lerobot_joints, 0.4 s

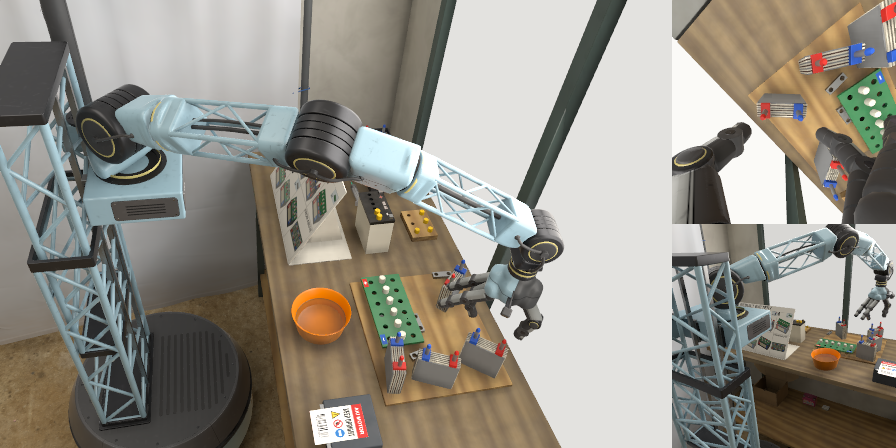R joints 41 70 31 52 -32 65 -154, 855 -419 188, 0 1 -100, -76 65 1, 88, tips 0 -57 176, 30 125 157, 0 55 178, -30 124 157. Torso joints 657. Base. Camera 257 -1061 1168, 20 70 -68, 98 -21 8
{"j1.pos": 40.5, "j2.pos": 70.5, "j3.pos": 31.3, "j4.pos": 51.7, "j5.pos": -32.1, "j6.pos": 65.2, "j7.pos": -153.5, "grip.pos": 58, "thumb_x.pos": 0.0, "thumb_y.pos": -56.8, "thumb_z.pos": 176.1, "index_x.pos": 30.3, "index_y.pos": 124.5, "index_z.pos": 156.8, "middle_x.pos": 0.0, "middle_y.pos": 54.5, "middle_z.pos": 178.0, "ring_x.pos": -30.3, "ring_y.pos": 124.3, "ring_z.pos": 157.3, "t1.pos": 657.0, "forward.pos": 0.0, "left.pos": 0.0, "turn_left.pos": 0.0}

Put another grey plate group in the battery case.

{"j1.pos": 40.6, "j2.pos": 71.1, "j3.pos": 31.1, "j4.pos": 51.3, "j5.pos": -32.5, "j6.pos": 64.6, "j7.pos": -154.5, "grip.pos": 57, "thumb_x.pos": 0.0, "thumb_y.pos": -57.2, "thumb_z.pos": 175.8, "index_x.pos": 30.3, "index_y.pos": 123.9, "index_z.pos": 157.6, "middle_x.pos": 0.0, "middle_y.pos": 54.5, "middle_z.pos": 178.1, "ring_x.pos": -30.3, "ring_y.pos": 124.2, "ring_z.pos": 157.3, "t1.pos": 657.0, "forward.pos": 0.0, "left.pos": 0.0, "turn_left.pos": 0.0}
